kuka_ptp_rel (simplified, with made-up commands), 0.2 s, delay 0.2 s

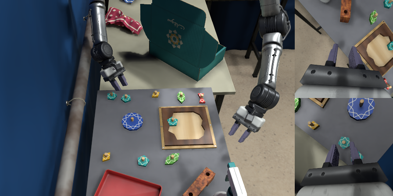R joints -42 17 -2 102 56 -35 111, 163 -244 74, 44 44 -78, 71 -71 0, 32. L joints 8 26 -28 81 52 -44 139, 484 201 123, 42 -48 -77, -75 -66 0, 32. Torso joints 746. Base. Camera 1063 -152 997, -66 2 -75, 3 100 0

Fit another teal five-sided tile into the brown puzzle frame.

R: PTP_REL {A1 1.34, A2 -0.68, A3 -0.64, A4 -1.61, A5 -0.38, A6 0.28, A7 -0.33}
R: GRIP(21.5)
